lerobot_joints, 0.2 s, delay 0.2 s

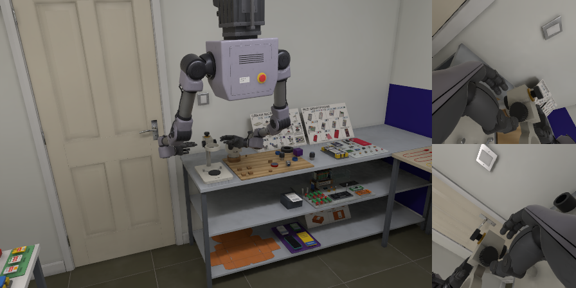R joints 3 9 64 119 -55 -29, 461 -104 978, 12 99 1, 99 -12 0, 53, tips 15 13 124, 24 81 125, 5 81 125, -11 40 66, -27 38 59. L joints 14 8 57 96 -66 -5, 488 93 980, -15 -99 -1, -96 14 26, 54, tips 15 -12 124, 24 -81 125, 5 -82 125, -11 -40 66, -27 -38 59. Torso joints 762. Base. Camera -1319 721 1639, 87 -37 -33, -41 -91 -5
{"right_j1.pos": 2.7, "right_j2.pos": 9.4, "right_j3.pos": 63.6, "right_j4.pos": 118.7, "right_j5.pos": -54.7, "right_j6.pos": -29.2, "right_grip.pos": 56, "right_thumb_x.pos": 15.0, "right_thumb_y.pos": 12.5, "right_thumb_z.pos": 124.1, "right_index_x.pos": 23.6, "right_index_y.pos": 80.6, "right_index_z.pos": 124.8, "right_middle_x.pos": 5.0, "right_middle_y.pos": 81.1, "right_middle_z.pos": 124.7, "right_ring_x.pos": -11.3, "right_ring_y.pos": 40.0, "right_ring_z.pos": 65.9, "right_little_x.pos": -27.1, "right_little_y.pos": 37.7, "right_little_z.pos": 59.1, "left_j1.pos": 14.0, "left_j2.pos": 8.3, "left_j3.pos": 57.0, "left_j4.pos": 96.5, "left_j5.pos": -65.6, "left_j6.pos": -4.7, "left_grip.pos": 56, "left_thumb_x.pos": 15.5, "left_thumb_y.pos": -12.2, "left_thumb_z.pos": 124.1, "left_index_x.pos": 23.6, "left_index_y.pos": -80.9, "left_index_z.pos": 125.1, "left_middle_x.pos": 5.0, "left_middle_y.pos": -81.6, "left_middle_z.pos": 124.6, "left_ring_x.pos": -11.3, "left_ring_y.pos": -40.3, "left_ring_z.pos": 65.7, "left_little_x.pos": -27.0, "left_little_y.pos": -37.6, "left_little_z.pos": 59.5, "t1.pos": 761.6, "forward.pos": 0.0, "left.pos": 0.0, "turn_left.pos": 0.0}

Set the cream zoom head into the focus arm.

{"right_j1.pos": 2.0, "right_j2.pos": 13.2, "right_j3.pos": 72.0, "right_j4.pos": 111.1, "right_j5.pos": -56.8, "right_j6.pos": -27.1, "right_grip.pos": 56, "right_thumb_x.pos": 15.0, "right_thumb_y.pos": 12.2, "right_thumb_z.pos": 124.1, "right_index_x.pos": 23.6, "right_index_y.pos": 80.8, "right_index_z.pos": 124.9, "right_middle_x.pos": 5.0, "right_middle_y.pos": 81.8, "right_middle_z.pos": 124.7, "right_ring_x.pos": -11.4, "right_ring_y.pos": 40.2, "right_ring_z.pos": 65.8, "right_little_x.pos": -27.1, "right_little_y.pos": 37.8, "right_little_z.pos": 59.2, "left_j1.pos": 5.2, "left_j2.pos": 9.3, "left_j3.pos": 72.9, "left_j4.pos": 94.5, "left_j5.pos": -64.6, "left_j6.pos": 3.1, "left_grip.pos": 56, "left_thumb_x.pos": 15.5, "left_thumb_y.pos": -11.7, "left_thumb_z.pos": 124.0, "left_index_x.pos": 23.6, "left_index_y.pos": -81.1, "left_index_z.pos": 125.1, "left_middle_x.pos": 5.0, "left_middle_y.pos": -81.5, "left_middle_z.pos": 124.6, "left_ring_x.pos": -11.5, "left_ring_y.pos": -40.3, "left_ring_z.pos": 65.8, "left_little_x.pos": -27.1, "left_little_y.pos": -37.7, "left_little_z.pos": 59.3, "t1.pos": 761.6, "forward.pos": 0.0, "left.pos": -0.2, "turn_left.pos": 0.0}
